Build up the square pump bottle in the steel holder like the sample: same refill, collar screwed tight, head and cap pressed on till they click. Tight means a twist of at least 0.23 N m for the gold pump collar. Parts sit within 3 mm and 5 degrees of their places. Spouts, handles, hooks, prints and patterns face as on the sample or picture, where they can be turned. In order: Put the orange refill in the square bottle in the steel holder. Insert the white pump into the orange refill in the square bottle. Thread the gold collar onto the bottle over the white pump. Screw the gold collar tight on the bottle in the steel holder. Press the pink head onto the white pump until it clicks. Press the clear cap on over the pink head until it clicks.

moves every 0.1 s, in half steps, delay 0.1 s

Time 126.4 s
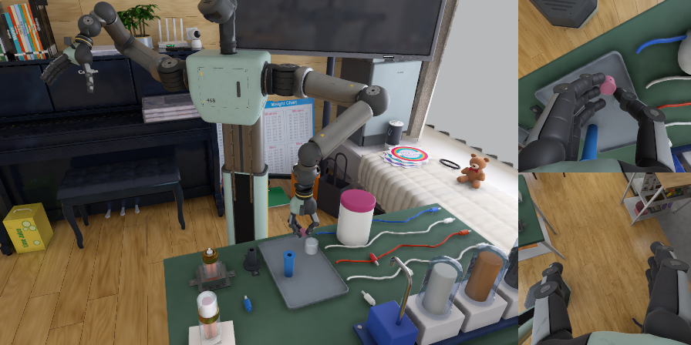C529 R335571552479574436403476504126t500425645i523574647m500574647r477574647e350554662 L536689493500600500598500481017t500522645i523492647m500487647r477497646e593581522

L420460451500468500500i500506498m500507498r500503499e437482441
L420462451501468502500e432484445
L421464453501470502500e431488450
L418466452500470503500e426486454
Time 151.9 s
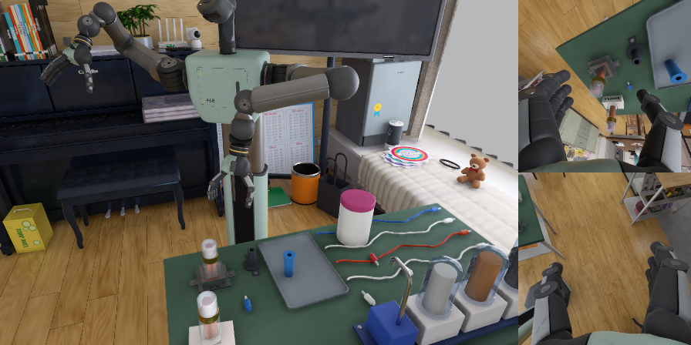C529 R334572551479574436403476504126t500425645i523574647m500574647r477574647e350554662 L477647481480594472597513478100t500559645i523442647m500442647r477442647e562560501

hold
hold
hold
hold
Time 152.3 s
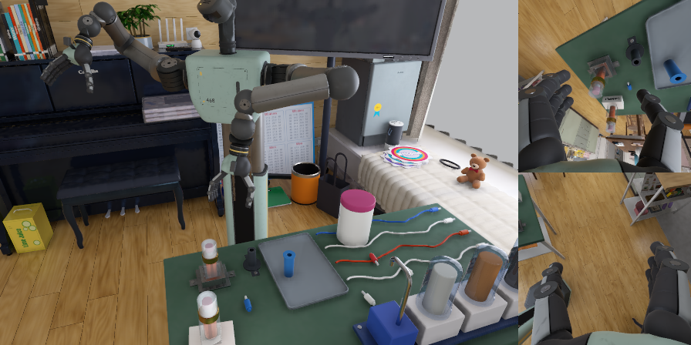C529 R334571552479574436403476504126t500425645i523574647m500574647r477574647e350554662 L477647482481594472597513478100t500560645i523442647m500442647r477442647e562560501

hold
hold
hold
hold
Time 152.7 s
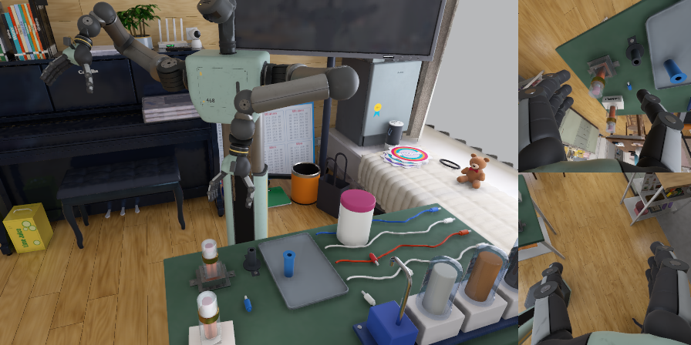C529 R334572552479574436403476504126t500425645i523574647m500574647r477574647e350554662 L477647482481594472597513478100t500560645i523442647m500442647r477442647e562560501

hold
hold
hold
hold
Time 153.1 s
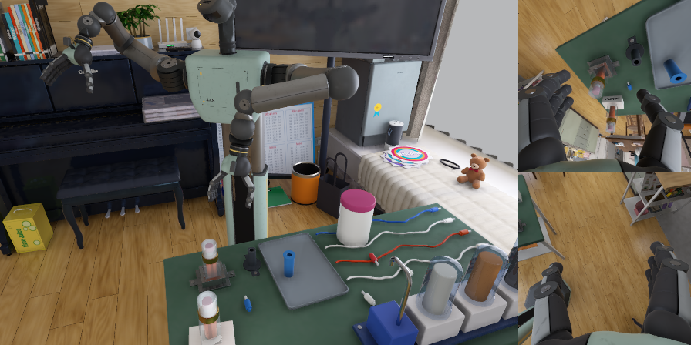C529 R334572552479574436403476504126t500425645i523574647m500574647r477574647e350554662 L477647482481594472597513478100t500560645i523442647m500442647r477442647e562560501

done
